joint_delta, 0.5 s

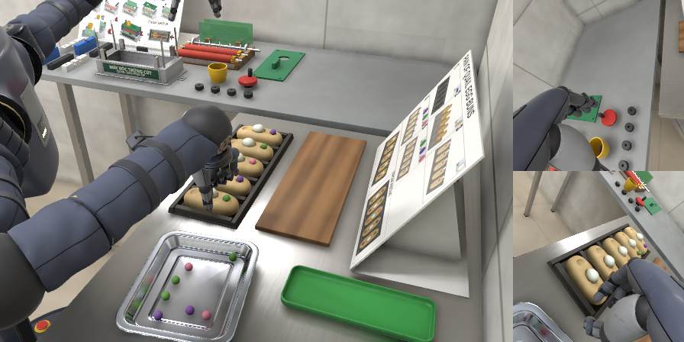R joints 115 81 -106 119 120 -66 -40, 406 -266 88, 1 0 -100, 27 96 0, 11, tips 15 29 124, 15 66 126, 7 43 74, -10 40 66, -21 39 60. L joints 105 60 -65 109 82 -99 46, 500 280 255, 0 0 -100, -100 0 0, 96, tips 15 12 123, 21 -106 124, 4 -106 125, -13 -107 122, -28 -104 102. Torso joints 635. Camera 291 -941 605, 24 79 -56, 96 -30 -1

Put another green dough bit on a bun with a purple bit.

R493656535486561318281499t500500500i500500500m500500500r500500500l500500500 L500500500500500500500500
